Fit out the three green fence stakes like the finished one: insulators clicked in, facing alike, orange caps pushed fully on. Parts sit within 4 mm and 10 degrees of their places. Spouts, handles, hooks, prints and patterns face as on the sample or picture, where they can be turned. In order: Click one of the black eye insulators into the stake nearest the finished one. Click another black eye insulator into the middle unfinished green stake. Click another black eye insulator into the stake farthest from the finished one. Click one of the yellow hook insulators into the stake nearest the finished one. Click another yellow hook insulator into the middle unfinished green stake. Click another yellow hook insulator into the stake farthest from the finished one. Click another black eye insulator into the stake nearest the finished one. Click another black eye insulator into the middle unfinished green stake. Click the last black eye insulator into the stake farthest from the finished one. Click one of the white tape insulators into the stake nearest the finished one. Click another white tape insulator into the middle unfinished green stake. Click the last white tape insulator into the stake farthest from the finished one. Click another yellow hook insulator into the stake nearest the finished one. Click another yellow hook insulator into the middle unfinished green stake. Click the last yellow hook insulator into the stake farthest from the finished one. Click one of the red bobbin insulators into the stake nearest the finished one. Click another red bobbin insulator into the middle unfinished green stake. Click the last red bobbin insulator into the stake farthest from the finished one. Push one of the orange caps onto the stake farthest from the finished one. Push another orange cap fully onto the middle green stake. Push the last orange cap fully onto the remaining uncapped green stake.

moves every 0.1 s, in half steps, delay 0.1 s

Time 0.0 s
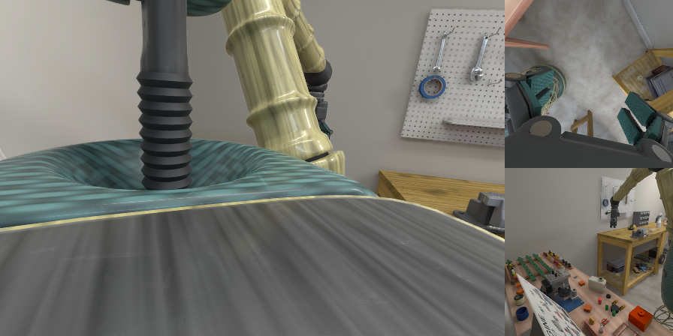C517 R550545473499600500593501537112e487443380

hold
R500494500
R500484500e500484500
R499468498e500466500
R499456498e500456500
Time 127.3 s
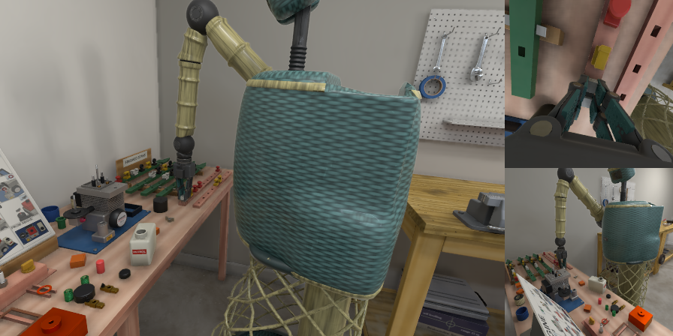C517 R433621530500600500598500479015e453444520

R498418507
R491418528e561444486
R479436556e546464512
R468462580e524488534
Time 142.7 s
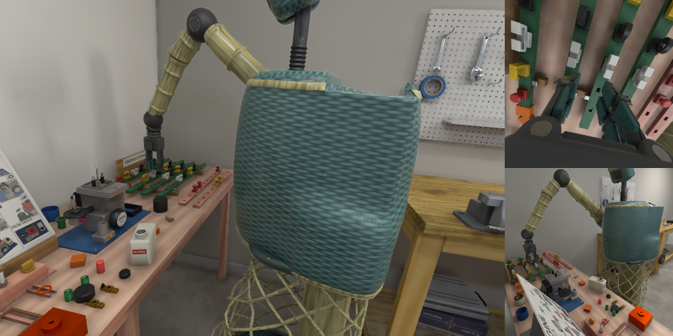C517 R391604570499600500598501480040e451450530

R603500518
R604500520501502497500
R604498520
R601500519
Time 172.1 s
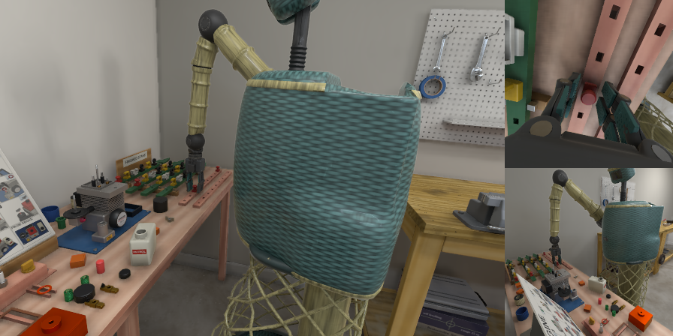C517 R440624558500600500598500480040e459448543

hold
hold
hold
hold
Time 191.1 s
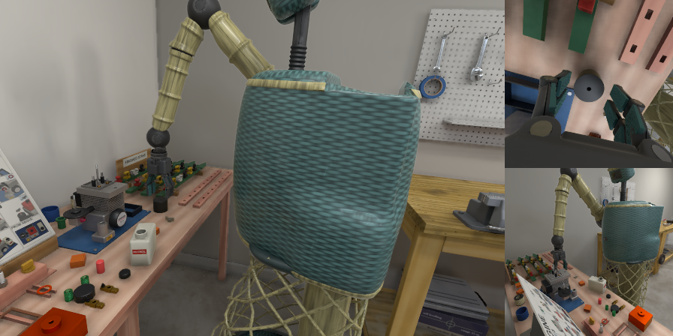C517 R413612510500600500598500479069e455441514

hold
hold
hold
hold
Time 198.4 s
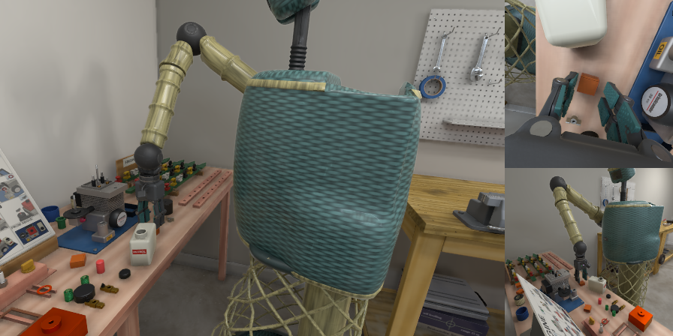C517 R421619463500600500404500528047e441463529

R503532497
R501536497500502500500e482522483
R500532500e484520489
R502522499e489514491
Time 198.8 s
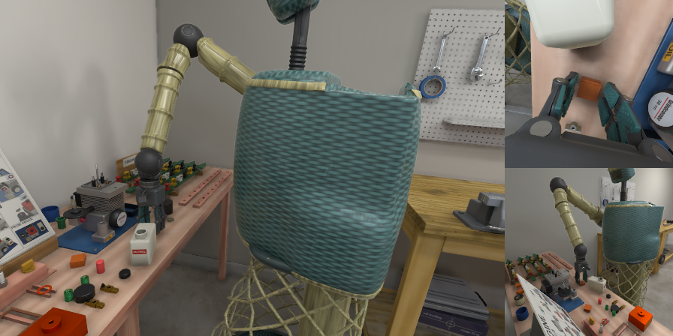C517 R421624463500600500404500528047e439466526

R502510499
R500504500
R500502500
hold
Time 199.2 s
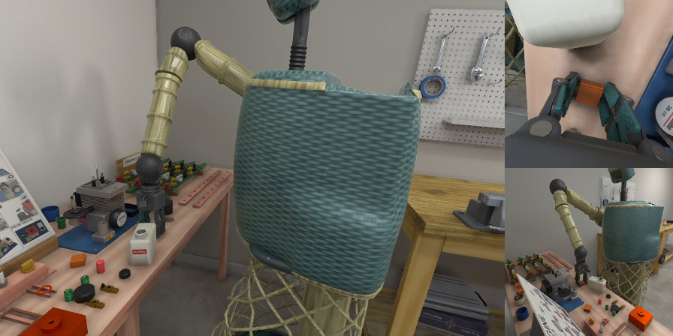C517 R421627463500600500404500528047e437468525

hold
hold
R500500500500500500473
hold
hold
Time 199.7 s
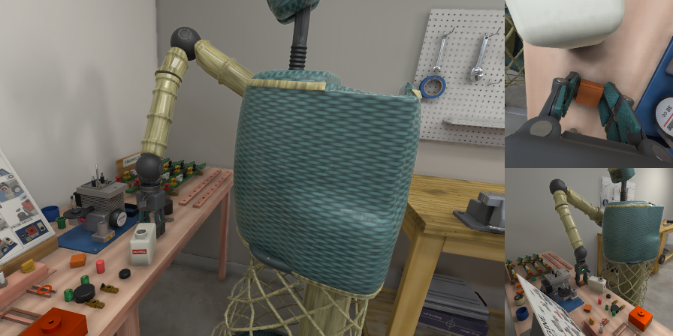C517 R421627463500600500404500528043e437468525

hold
R500488500
R500466500
R499440504
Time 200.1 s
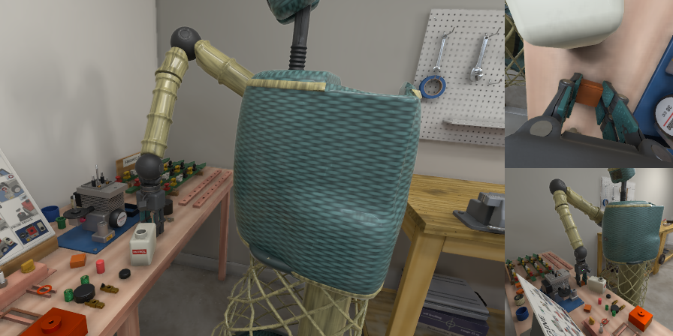C517 R421626463500600500404500528035e437467525

R496420514e546456554
R490424539498498501500e550466580
R479448570496498499500e548486600
R472474592496498499500e547504607
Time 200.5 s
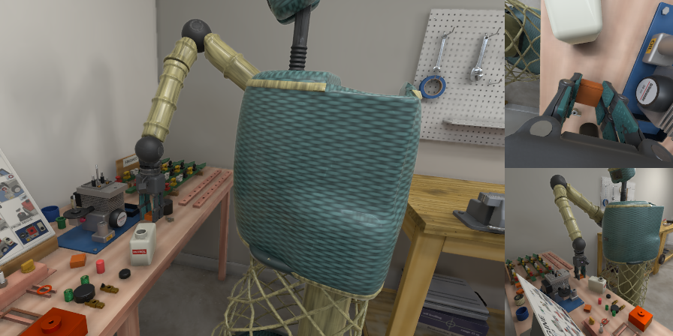C517 R420611467499600500404499528035e446459536

R470492599496498499500e543516604
R470498599496498501500e543520595
R470498599496500501500e545520590
R470500599496500501500e547524588
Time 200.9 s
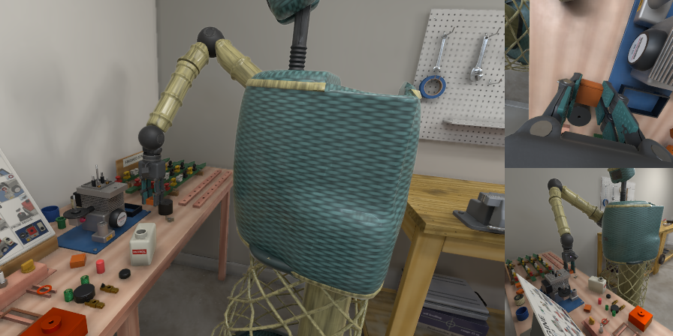C517 R415608485500600496404501526035e456461559

R469500601496498501500e548528585
R469506597497498503500e545530576
R470514592e539534565
R479530570500500500500e517536543
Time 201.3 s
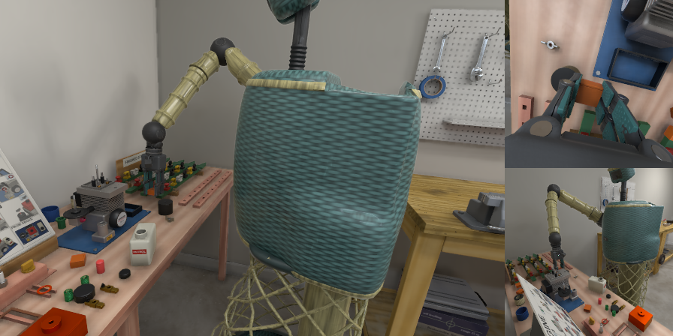C517 R407609510498600492403500525035e467468578

R489550535
R494554508
R499544498
R500524500
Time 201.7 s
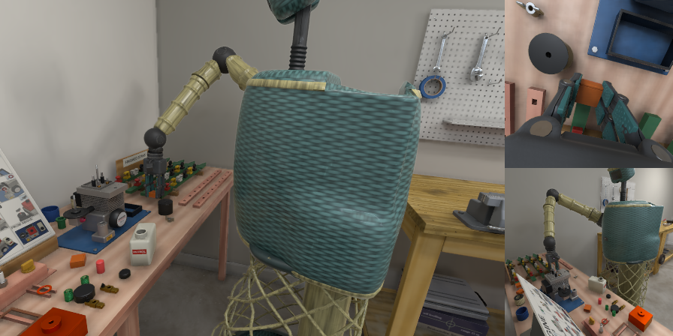C517 R405617520499600491403501525035e466475583

R502514506
R502506506
R501500504
hold
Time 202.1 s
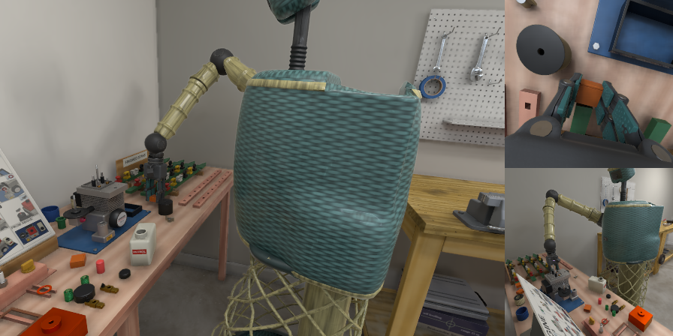C517 R405622520498600492403500525035e465477583

hold
R500500500
hold
hold
R500500500498500501500
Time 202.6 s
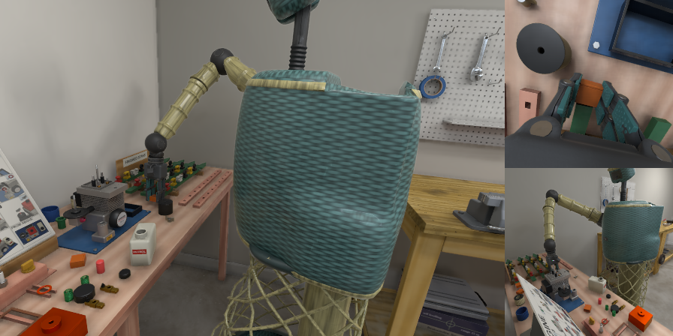C517 R405622521498600492403500525035e465477583

R501500502
R500500506498500501500
R501500508
R502500506
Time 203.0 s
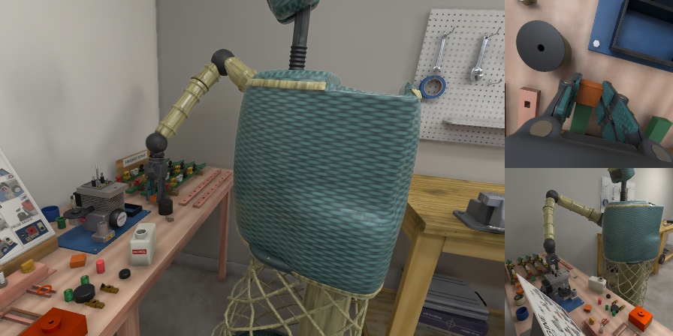C517 R405622522498600490403500525035e466477584

R505504503
R505504503504496501500e496500495
R504504507514492497500
R503502509516492497500
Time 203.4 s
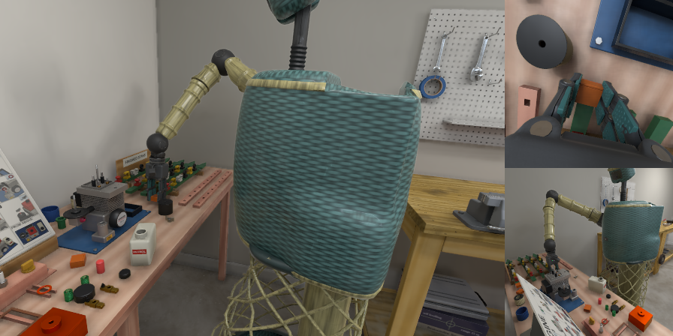C517 R405623522498600493403500524035e466477584

R503500514
R503500516504500499500
R505500520
R505500521
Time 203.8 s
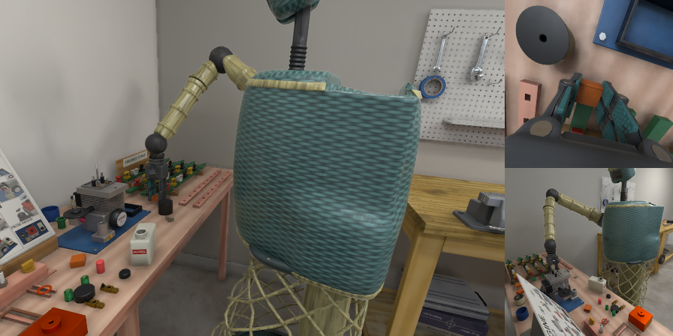C517 R406623523499600497402500521035e464475581

R506500523
R505500528
R506500530
R506500530
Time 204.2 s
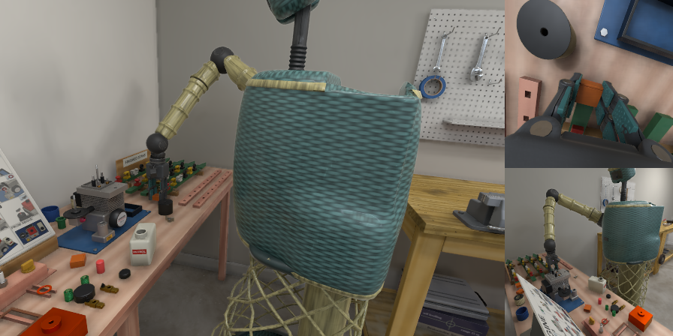C517 R406623525499600497402500521035e465475582

R505500528
R505500528
R505500528
R505500528e510500509
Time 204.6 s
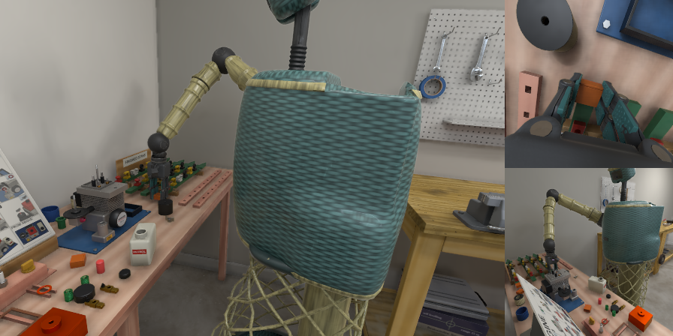C517 R407623527499600497402500521035e467475584

R500500500500500500500e497498497
R501500496502500499500e491492486
hold
R501500496
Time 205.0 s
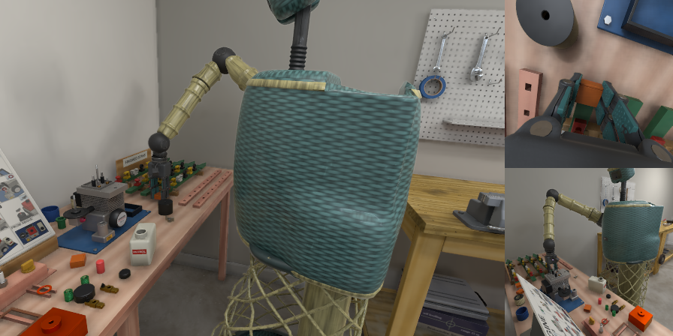C517 R407623529499600497402500521035e467475583

hold
R499500496
R499498496500500500500
hold
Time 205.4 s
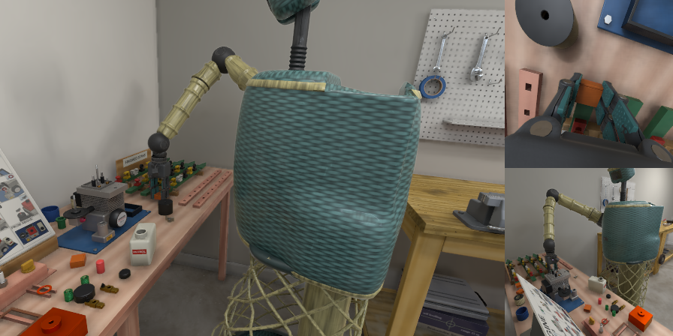C517 R407623529500600498402500521035e466475583

R499498496500500500500
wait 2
R499498498
R501498504
R503498509
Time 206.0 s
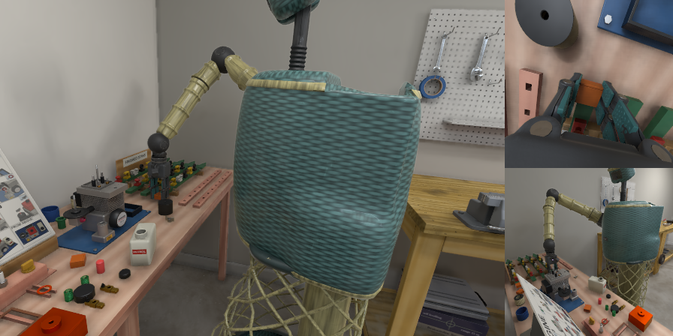C517 R407623529500600498402500521035e466475582

R503498514
R505498520
R504498524
R505500526
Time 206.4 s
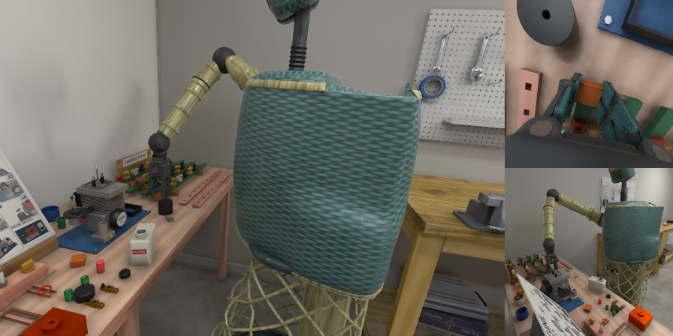C517 R407623529499600496402500521035e467475584

R506498523
R505498521
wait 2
R503498509
R499498498
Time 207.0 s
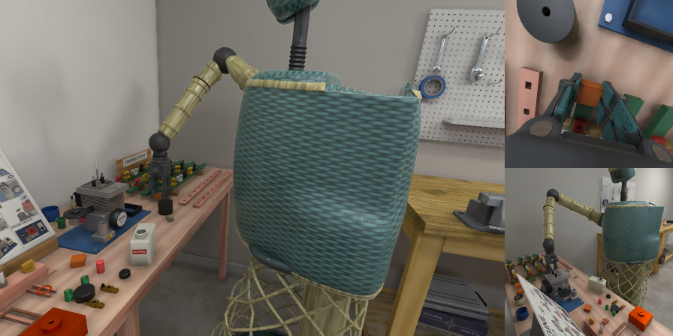C517 R407623529499600496402500521035e468475585

R499500496
hold
R501498497
hold
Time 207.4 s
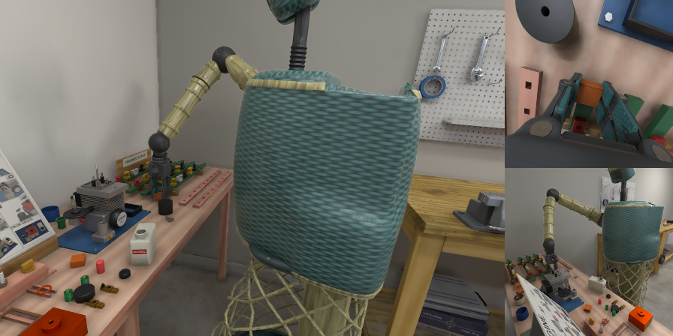C517 R407623529499600498402500521035e467474583

R500500500 B500500500
hold
hold
hold
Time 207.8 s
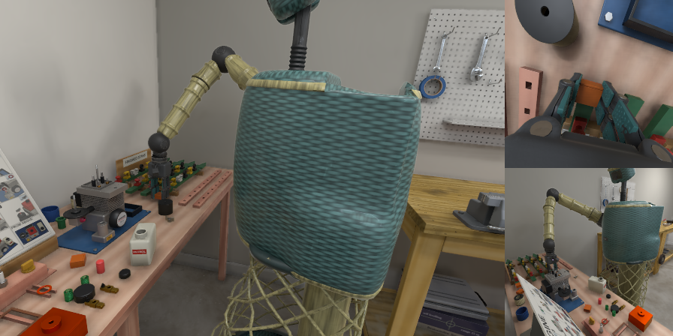C517 R407623529500600498402500521035e467474582

R500500500500500500511
hold
hold
hold
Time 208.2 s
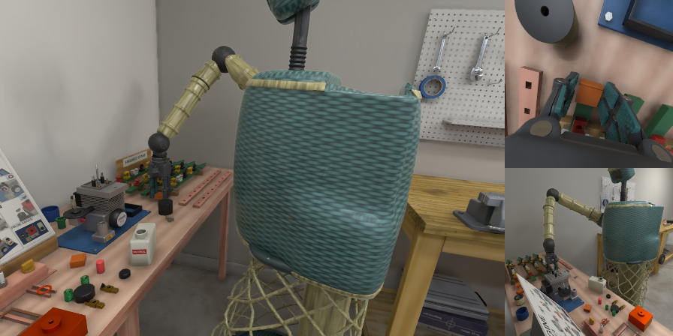C517 R407623529500600498402500521046e467474582

R500498500
R501480497
R501456496
R502430493500494500500e536464507
R505410490500486500500e548460511
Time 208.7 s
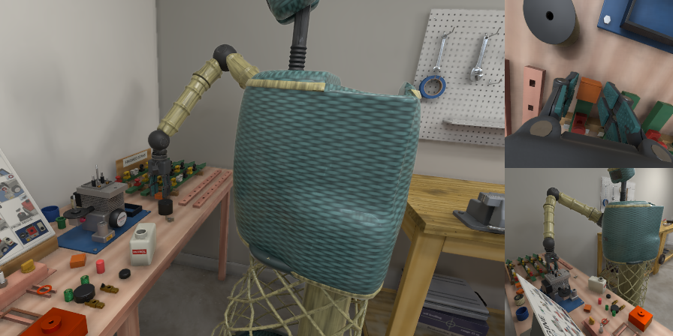C517 R407618529499600498402500521046e469471583

R511406475500472500500e547460507
R519414456502460499500e537464502
R530440433502454499500
R536468414500450500500
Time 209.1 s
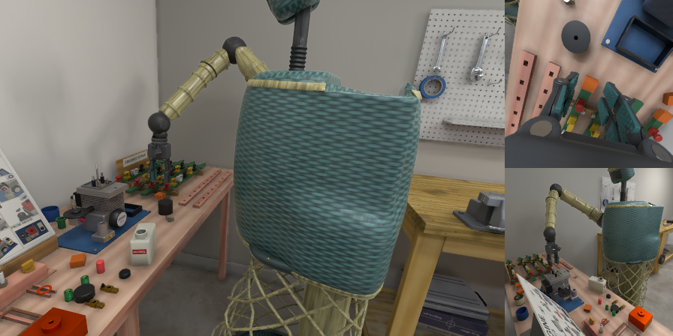C517 R409599524499600499400499502046e478463584

R539490404499450498500
R538498401501452497500e459494461
R531502399500452500500e453500455
R522502397500452500500e449502450
